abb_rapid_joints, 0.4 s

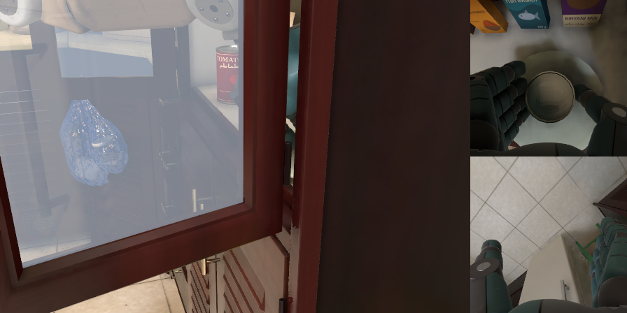R joints 50 12 51 14 -99 -84, 662 -242 967, 0 0 -100, 0 100 0, 156, tips 0 -96 181, 43 93 184, 14 93 184, -14 93 184, -43 93 184. L joints 35 12 63 -24 -81 142, 672 422 941, 29 57 -77, 75 -63 -19, 74, tips 0 54 180, 43 -46 183, 14 -46 183, -14 -46 183, -43 -46 183. Torso joints 666. Camera 861 -215 1172, -43 82 -38, 89 46 0
T_ROB_R: MoveAbsJ [50.3,12.3,50.5,14.1,-99.1,-83.7], vmax, fine, tool0;
T_ROB_R: g_MoveTo 156.4;
T_ROB_R: Set_thumb [0.0,-95.8,180.6];
T_ROB_R: Set_index [42.7,92.9,183.7];
T_ROB_R: Set_middle [14.2,92.9,183.7];
T_ROB_R: Set_ring [-14.2,92.9,183.7];
T_ROB_R: Set_little [-42.7,92.9,183.7];
T_ROB_L: MoveAbsJ [35.0,11.9,62.6,-23.9,-81.1,142.0], vmax, fine, tool0;
T_ROB_L: g_MoveTo 74.4;
T_ROB_L: Set_thumb [0.0,53.9,180.0];
T_ROB_L: Set_index [42.7,-46.3,183.5];
T_ROB_L: Set_middle [14.2,-46.2,183.5];
T_ROB_L: Set_ring [-14.2,-46.4,183.5];
T_ROB_L: Set_little [-42.7,-46.2,183.5];
Set_torso [665.6];

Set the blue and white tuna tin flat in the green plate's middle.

T_ROB_R: MoveAbsJ [50.4,12.3,50.4,14.1,-99.0,-83.7], vmax, fine, tool0;
T_ROB_L: g_MoveTo 94.1;
T_ROB_L: Set_thumb [0.0,65.1,180.1];
T_ROB_L: Set_index [42.7,-58.6,183.7];
T_ROB_L: Set_middle [14.2,-58.6,183.7];
T_ROB_L: Set_ring [-14.2,-59.6,183.7];
T_ROB_L: Set_little [-42.7,-58.6,183.7];
